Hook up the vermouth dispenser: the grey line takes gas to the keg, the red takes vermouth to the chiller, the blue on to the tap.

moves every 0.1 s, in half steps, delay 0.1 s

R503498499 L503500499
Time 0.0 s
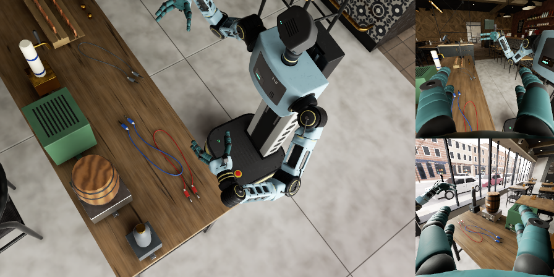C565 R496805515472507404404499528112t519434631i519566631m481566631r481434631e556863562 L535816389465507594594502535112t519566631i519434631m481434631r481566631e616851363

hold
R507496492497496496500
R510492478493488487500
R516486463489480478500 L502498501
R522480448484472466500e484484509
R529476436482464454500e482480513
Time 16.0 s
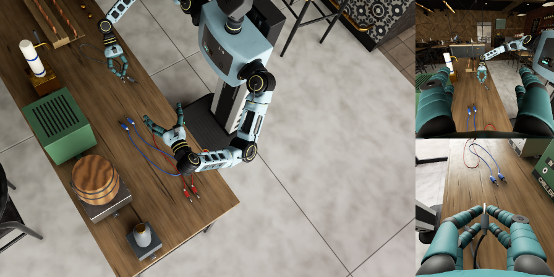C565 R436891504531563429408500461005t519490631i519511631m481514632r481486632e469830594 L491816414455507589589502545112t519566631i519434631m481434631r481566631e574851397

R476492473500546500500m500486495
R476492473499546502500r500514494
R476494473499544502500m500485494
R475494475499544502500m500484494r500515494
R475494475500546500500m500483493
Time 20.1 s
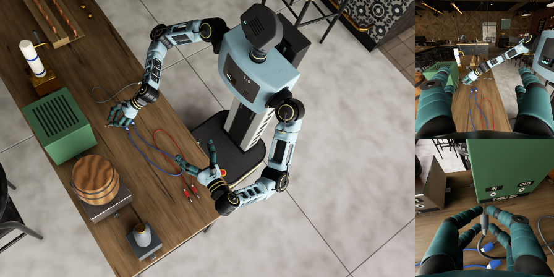C565 R438888435430564467457500590005t519490631i519511631m481513632r481487632e486854532 L524816375448507585586502552112t519566631i519434631m481434631r481566631e605851367

Rm500466479r500533481 B501569518
B500570519
Rm500465478r500533480 B500571519
Rr500534480 B500571518
B500570518
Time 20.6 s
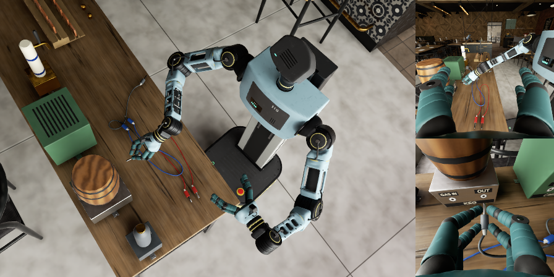C565 R466888395433564462451500587005t519490631i519511631m481513632r481487632e507854496 L556816341442507581582502558112t519566631i519434631m481434631r481566631e637851340

Rm500464477r500535479 B500568518
B500565517
Rr500535478 B500561516
Rm500463476r500536478 B500557515
B501552514
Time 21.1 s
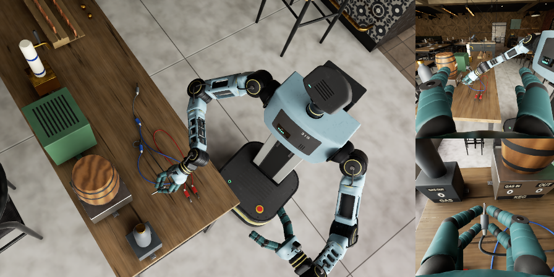C565 R494888361435564458446500584005t519490631i519511631m481513632r481487632e529854464 L588816313437507578578502563112t519566631i519434631m481434631r481566631e669851316

Rr500536477 B501546512
Rr500537477 B500540510
Rm500463475r500537476 B500534509
B500527507
B500520505
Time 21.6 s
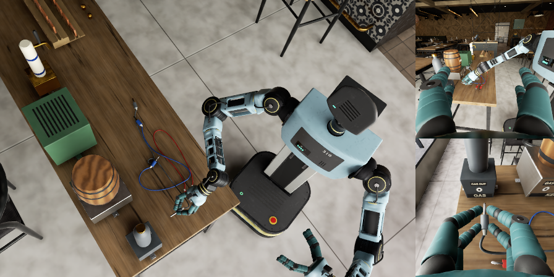C565 R514888340437563455442500582005t519490631i519511631m481513632r481487632e545854443 L609816296434507575575502566112t519566631i519434631m481434631r481566631e692851301

B500513503
hold
hold
Rr500537475
hold
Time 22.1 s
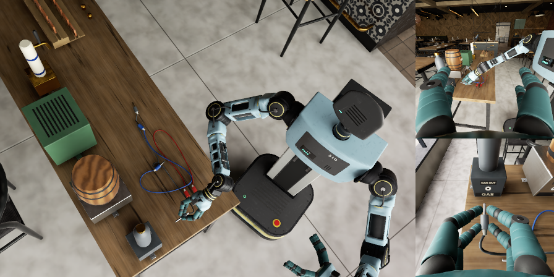C565 R517888336437564455442500581005t519490631i519511631m481513632r481487632e550854438 L613816293434507575575502566112t519566631i519434631m481434631r481566631e697851297

hold
hold
hold
hold
hold
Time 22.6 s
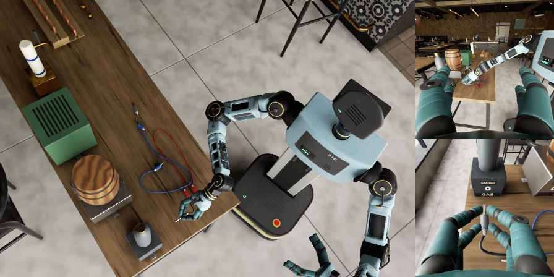C565 R517888336437564455442500581005t519490631i519511631m481513632r481487632e550854438 L613816293434507575575502566112t519566631i519434631m481434631r481566631e697851297

hold
hold
R492510498
R481522494
R467536486
R460544482
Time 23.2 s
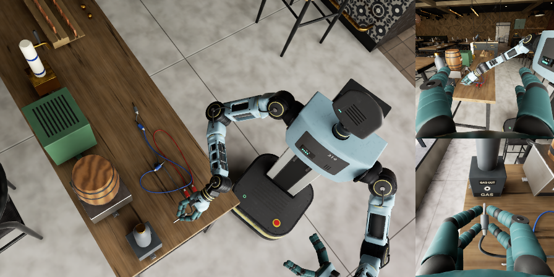C565 R515890335437564455442500581005t519490631i519511631m481513632r481487632e550855437 L613816293434507575575502566112t519566631i519434631m481434631r481566631e697851297

R458544481499502502500
R461540483
R471530486
R481520489
R489510496
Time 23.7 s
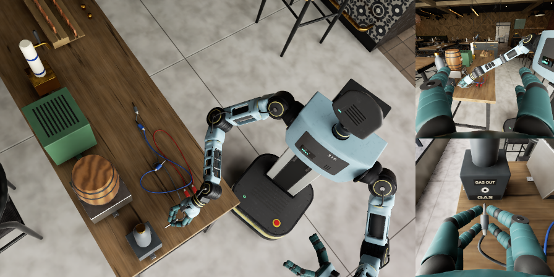C565 R506899331437563455443500582005t519490631i519511631m481513632r481487632e551857432 L613816293434507575575502566112t519566631i519434631m481434631r481566631e697851297

hold
hold
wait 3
R494498494
R485498490501500498500
R480498487502500497500
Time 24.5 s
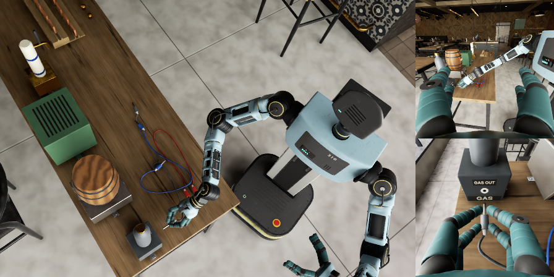C565 R505900331437563455442500582005t519490631i519511631m481513632r481487632e552858431 L613816293434507575575502566112t519566631i519434631m481434631r481566631e697851298

R480498487
R480496487502500497500e493490476
R482496488504500497500
R483498489
R485498490
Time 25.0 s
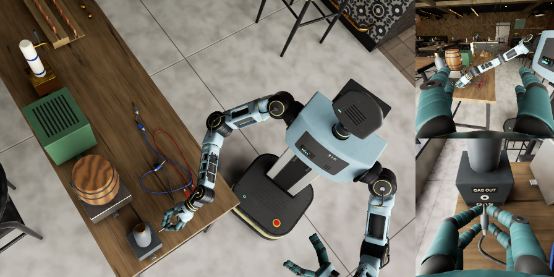C565 R500900327438565456442500582005t519490631i519511631m481513632r481487632e551856426 L613816293434507575575502566112t519566631i519434631m481434631r481566631e697851297

R487498491
R488498493
R490498494
R490498494
hold
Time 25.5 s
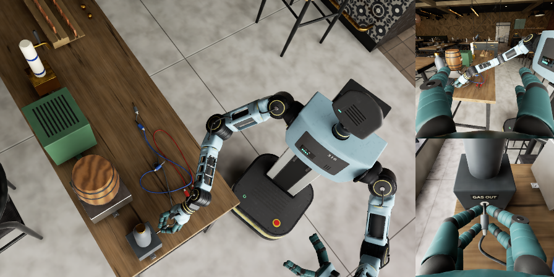C565 R497900325438566457442500582005t519490631i519511631m481513632r481487632e550856423 L613816293434507575575502566112t519566631i519434631m481434631r481566631e697851297

hold
hold
hold
R500500500
R497500498
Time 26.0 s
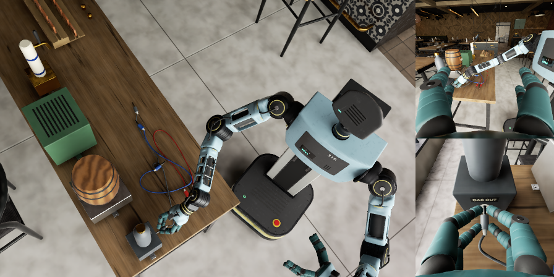C565 R496900324438566457442500582005t519490631i519511631m481513632r481487632e550855422 L613816293434507575575502566112t519566631i519434631m481434631r481566631e697851297

R493498496
R491498495
R490498494
R488500493
R487500491497500501500
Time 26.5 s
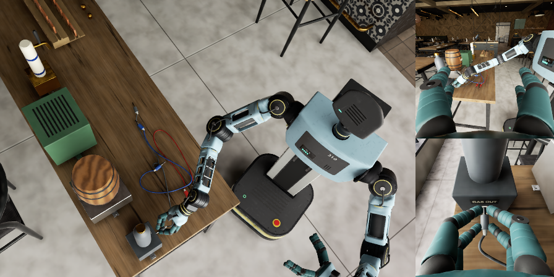C565 R495900324438566457442499582005t519490631i519511631m481513632r481487632e551855420 L613816293434507575575502566112t519566631i519434631m481434631r481566631e697851297

R490500494493500508500
R491498495490500515500
R491500495483500523500
R491500495480500528500
R491500495475500532500e532536508
